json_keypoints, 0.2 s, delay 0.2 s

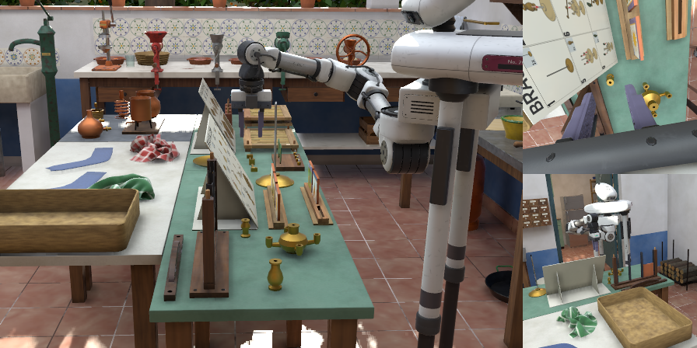R 690 -30 285, 0 1 -100, -88 -48 0, 40. Base. Camera -144 1582 690, 43 -86 -28, -89 -45 1
{"arm": {"points": [690.4, -31.2, 405.0, 716.7, -15.7, 285.1, 663.9, -44.9, 284.9]}, "base": [0.0, 0.0, 0.000]}

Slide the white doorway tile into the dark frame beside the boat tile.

{"arm": {"points": [712.8, -133.8, 404.4, 739.4, -119.0, 284.5, 686.6, -148.1, 284.3]}}
